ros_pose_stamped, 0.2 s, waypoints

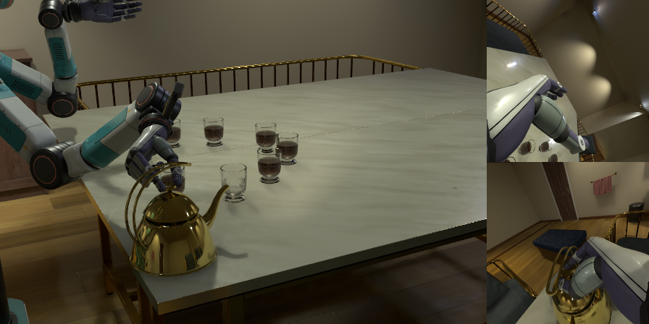R 375 -802 144, 26 -78 -57, -95 -31 -1, 3, tips 15 31 121, 15 65 123, 7 32 70, -7 29 64, -17 31 57. L 524 5 419, 57 -81 17, -82 -55 12, 93, tips 15 10 122, 21 -103 119, 4 -105 123, -13 -106 119, -28 -101 98. Camera 84 -1775 521, 39 86 -32, 91 -42 -3
right_pose: {position: {x: 0.3748, y: -0.8021, z: 0.1442}, orientation: {x: 0.714, y: -0.523, z: 0.378, w: 0.270}}
right_gripper: {position: 0.0029}
right_thumb: {thumb_x: 0.0146, thumb_y: 0.0306, thumb_z: 0.1213}
right_index: {index_x: 0.0153, index_y: 0.0650, index_z: 0.1226}
right_middle: {middle_x: 0.0068, middle_y: 0.0321, middle_z: 0.0700}
right_ring: {ring_x: -0.0075, ring_y: 0.0291, ring_z: 0.0642}
right_little: {little_x: -0.0167, little_y: 0.0308, little_z: 0.0565}
left_pose: {position: {x: 0.5238, y: 0.0052, z: 0.4192}, orientation: {x: 0.588, y: -0.261, z: 0.657, w: 0.394}}
left_gripper: {position: 0.0931}
left_thumb: {thumb_x: 0.0150, thumb_y: 0.0097, thumb_z: 0.1220}
left_index: {index_x: 0.0213, index_y: -0.1034, index_z: 0.1191}
left_middle: {middle_x: 0.0040, middle_y: -0.1049, middle_z: 0.1229}
left_ring: {ring_x: -0.0126, ring_y: -0.1056, ring_z: 0.1194}
left_little: {little_x: -0.0284, little_y: -0.1015, little_z: 0.0984}

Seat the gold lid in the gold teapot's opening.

right_pose: {position: {x: 0.3719, y: -0.8023, z: 0.1396}, orientation: {x: 0.714, y: -0.523, z: 0.378, w: 0.270}}
right_gripper: {position: 0.0005}
right_thumb: {thumb_x: 0.0162, thumb_y: 0.0447, thumb_z: 0.1168}
right_index: {index_x: 0.0176, index_y: 0.0507, index_z: 0.1184}
right_ring: {ring_x: -0.0078, ring_y: 0.0293, ring_z: 0.0631}
right_little: {little_x: -0.0160, little_y: 0.0308, little_z: 0.0569}
left_pose: {position: {x: 0.5229, y: 0.0041, z: 0.4193}, orientation: {x: 0.587, y: -0.262, z: 0.657, w: 0.394}}
